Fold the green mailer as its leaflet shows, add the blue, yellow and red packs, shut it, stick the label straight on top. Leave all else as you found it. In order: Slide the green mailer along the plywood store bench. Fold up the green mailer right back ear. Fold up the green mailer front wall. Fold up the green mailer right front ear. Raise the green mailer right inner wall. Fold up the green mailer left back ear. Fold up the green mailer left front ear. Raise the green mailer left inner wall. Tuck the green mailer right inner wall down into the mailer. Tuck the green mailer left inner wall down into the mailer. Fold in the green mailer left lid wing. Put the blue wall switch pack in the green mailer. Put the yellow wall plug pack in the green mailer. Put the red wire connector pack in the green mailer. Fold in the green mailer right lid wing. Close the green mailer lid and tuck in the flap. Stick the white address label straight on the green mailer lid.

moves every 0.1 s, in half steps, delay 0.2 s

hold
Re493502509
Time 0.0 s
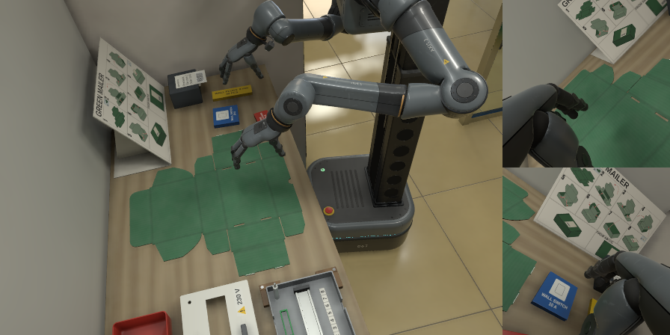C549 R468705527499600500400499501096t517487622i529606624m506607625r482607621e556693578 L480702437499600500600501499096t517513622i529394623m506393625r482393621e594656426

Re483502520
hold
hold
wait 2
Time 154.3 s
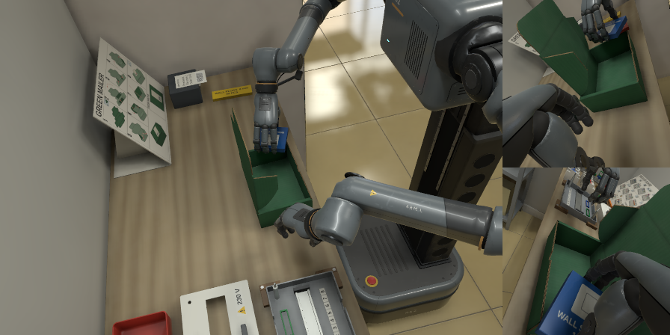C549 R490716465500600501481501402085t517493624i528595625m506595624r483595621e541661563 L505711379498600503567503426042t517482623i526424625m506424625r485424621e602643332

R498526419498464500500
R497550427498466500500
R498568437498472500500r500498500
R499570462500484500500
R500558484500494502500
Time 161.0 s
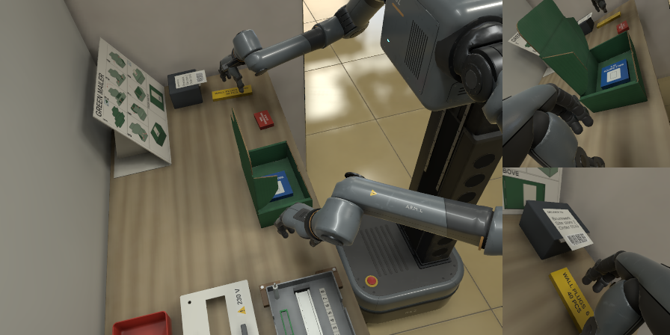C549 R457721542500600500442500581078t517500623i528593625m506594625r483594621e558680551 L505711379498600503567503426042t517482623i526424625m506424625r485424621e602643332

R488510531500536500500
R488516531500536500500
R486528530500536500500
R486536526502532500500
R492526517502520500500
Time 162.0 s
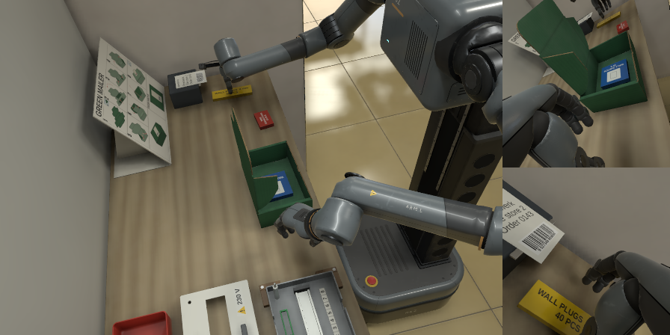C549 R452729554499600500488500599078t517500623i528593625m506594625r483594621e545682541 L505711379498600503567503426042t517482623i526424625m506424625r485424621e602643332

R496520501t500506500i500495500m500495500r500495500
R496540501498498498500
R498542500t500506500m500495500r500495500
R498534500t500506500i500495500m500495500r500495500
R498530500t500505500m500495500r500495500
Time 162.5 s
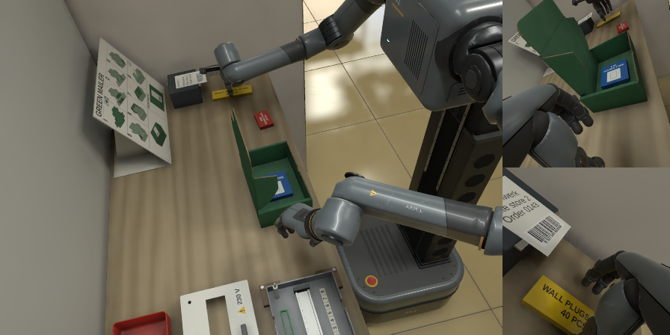C549 R451735554501600500487500599069t517504623i527589625m506589625r484589621e545682540 L505711379498600503567503426042t517482623i526424625m506424625r485424621e602643332

R500524500t500505500i500495500m500495500r500495500e498498500
R502514500t500505500i500495500m500495500r500495500
Rt500504500i500495500m500495500r500495500
Rt500504500i500495500m500495500r500495500 L500500500
Rt500504500i500495500m500495500r500495500
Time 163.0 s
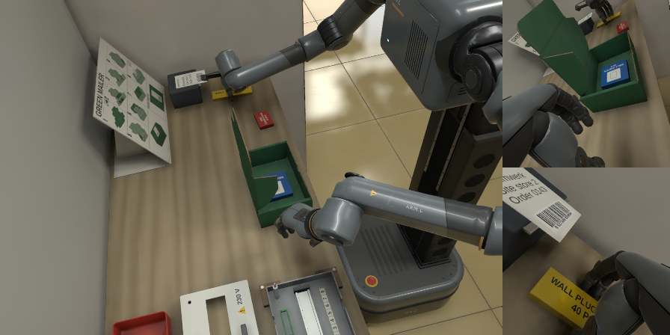C549 R451740554500600500487500599056t517511623i527584625m506583625r484583621e544682539 L505711379498600503567503426042t517482623i526424625m506424625r485424621e602643332

Rt500504500i500495500m500495500r500495500
Rt499504500m500495500r500495500
Rt499504500i500495500m500495500r500495500
Rt500499500i500495500m500499500r500498500
Ri500495500m500501500r500501500
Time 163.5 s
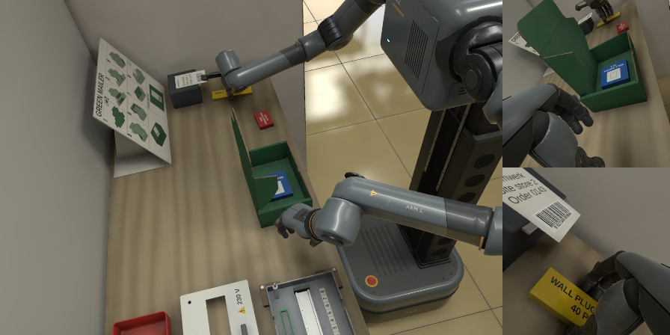C549 R451740555500600500487500599045t517516624i527579625m506575625r485575621e544682540 L505711379498600503567503426042t517482623i526424625m506424625r485424621e602643332

Rt500499500i499495500r500501500
Ri499494500
hold
Ri499494500
Rt500504499i500497499m500498499r500499500
Rt500510499i500495499m500497499
Rt501515498i499493498m500496499r500498499
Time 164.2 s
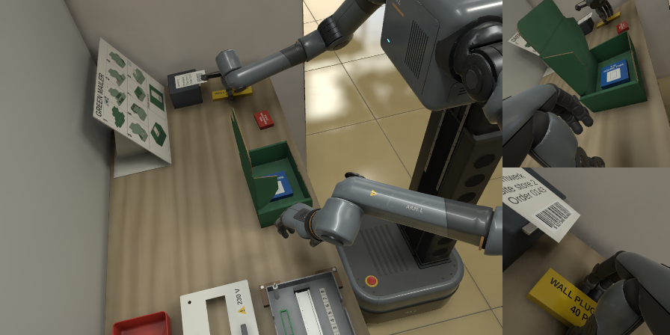C549 R451740555500600500487500599044t517514624i526574625m506576625r485575621e544682540 L505711379498600503567503426042t517482623i526424625m506424625r485424621e602643332

Ri499492498r500498499
Ri499491498m500496499
hold
hold
R500488498
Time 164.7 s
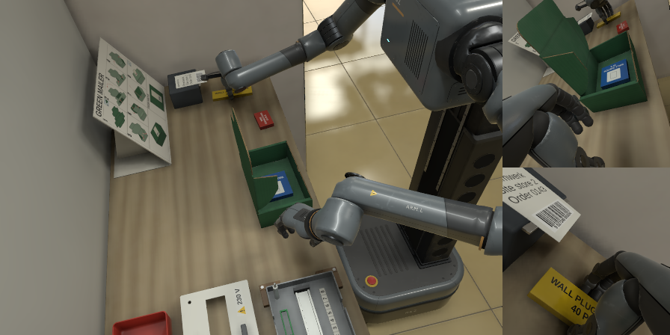C549 R451740555500600500487500599040t517517623i526574624m506574624r485574621e544682540 L505711379498600503567503426042t517482623i526424625m506424625r485424621e602643332

R503468496
R510438485500492500500
R524422469500484500500
R539424449500476500500
R549438434500470500500e548506522
R554454426500466498500e550504521 L500500500
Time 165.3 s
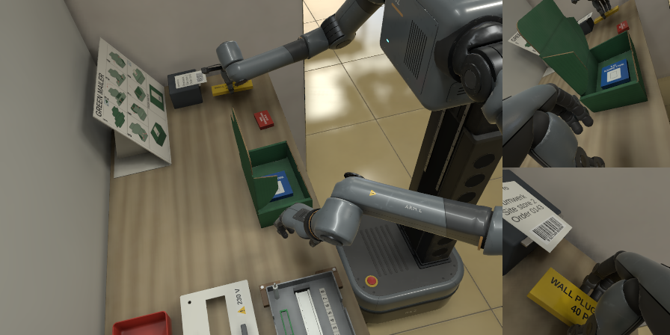C549 R453729551500600500481500598040t517517623i526574624m506574624r485574621e548682542 L504711379498600503567503426042t517482623i526424625m506424625r485424621e602643332

R555464420500464498500e548504516
R555472418500464500500e545502512
R555478416498464500500e541502511
R556482414498464498500e535500509
R554486414500462498500e529500508
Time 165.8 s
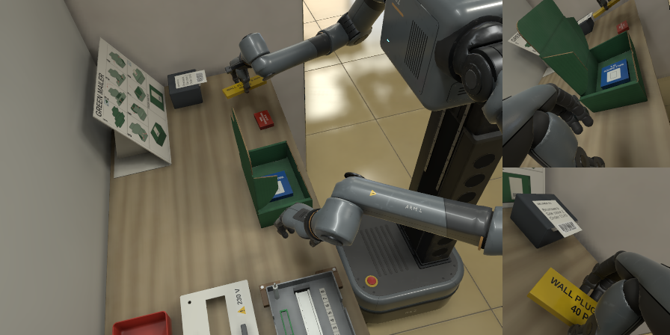C549 R468717531500600501452499588040t517517623i526574624m506574624r485574621e561684547 L504711379498600503567503426042t517482623i526424625m506424625r485424621e602643332

R552492412500462500500e524500505
R548498413498464500500e518502502
R542508409498464498500e508502497
R535516406498464498500e497504492
R521520402498464500500e484508486
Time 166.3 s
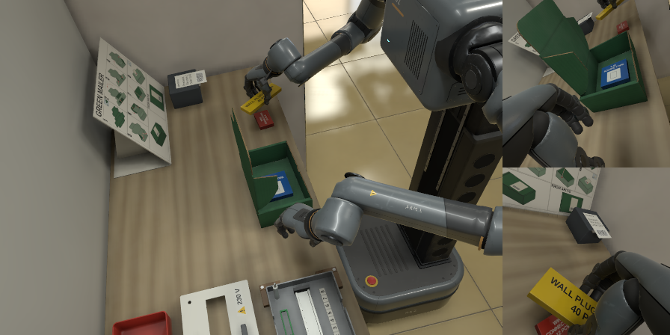C549 R481714510500600501428499569040t517517623i526574624m506574624r485574621e569684549 L505711379498600503567503426042t517482623i526424625m506424625r485424621e602643332

R507522400498464500500e471510478
R499514401500464500500
R498502405500464500500
R500492409498464500500
R501488411498464500500
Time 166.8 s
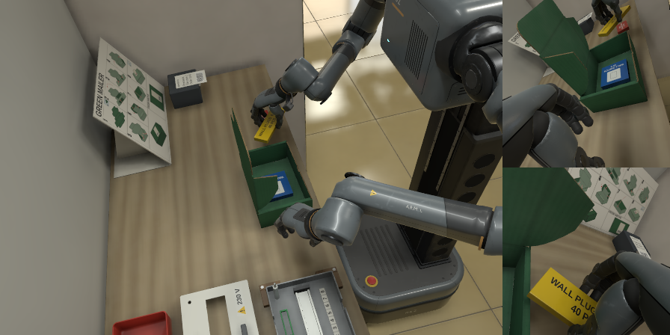C549 R487718481500600501407500538040t517517623i526574624m506574624r485574621e563686544 L505711379498600503567503426042t517482623i526424625m506424625r485424621e602643332

R501488411498464500500e457502472
R503492414498462500500e457498472
R503500414498462500500e462500469
R505512414498464500500e466500467
R506538422498468500500
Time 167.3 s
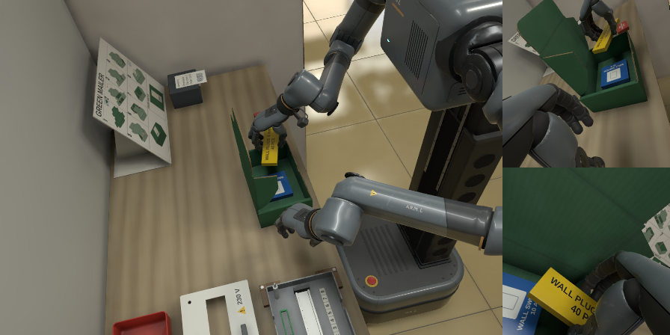C549 R487716459500600501400500508040t517517623i526574624m506574624r485574621e552687535 L505711379498600503567503426042t517482623i526424625m506424625r485424621e602643332

R507560434498472500500
R503564460498484500500
R502558486498494500500
R500544498498498500500
R500532502
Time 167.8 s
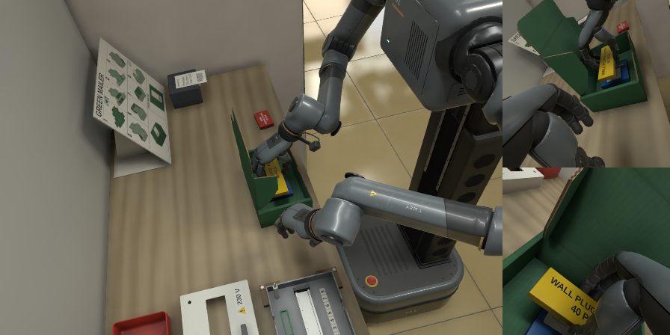C549 R489727438500600501403501477040t517517623i526574624m506574624r485574621e546687527 L505711379498600503567503426042t517482623i526424625m506424625r485424621e602643332

R502524500
R502522500
R500514500
hold
Rt502513498r500499500
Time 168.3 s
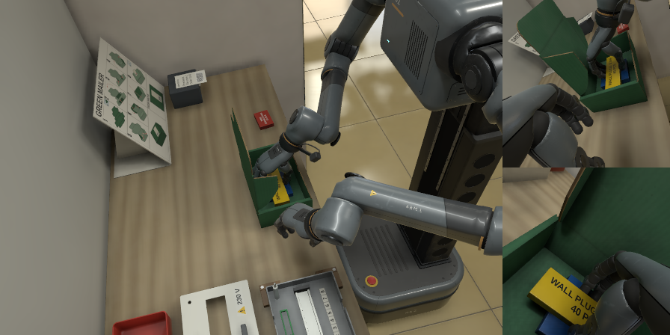C549 R489735437501600500403501476040t517517623i526574624m506574624r485574621e548688527 L505711379498600503567503426042t517482623i526424625m506424625r485424621e602643332

hold
Rt501510499i500494500
R500502502t500503500i500498500m500499500r500499500
R500500502t500499500i500501500m500501500r500501500
Rt500499500i500502500m500502500r500502500
R500496502t500499500i500502500m500502500r500503500
R500478502t500498500i500503500m500503500r500503500e491494505
R500460500t500495500i501506500m500506500r499506500
